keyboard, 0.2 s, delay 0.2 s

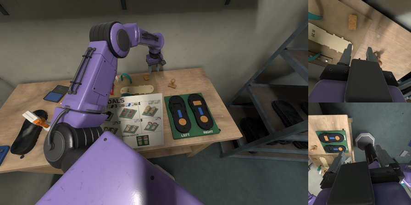R 422 200 89, 0 100 0, 30 0 -95, 94. L -2 524 634, -4 100 9, 92 0 39, 46. Base. Head 34 55. Camera 649, 0 82 57, 100 0 0

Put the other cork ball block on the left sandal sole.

L> a15 f9 w11
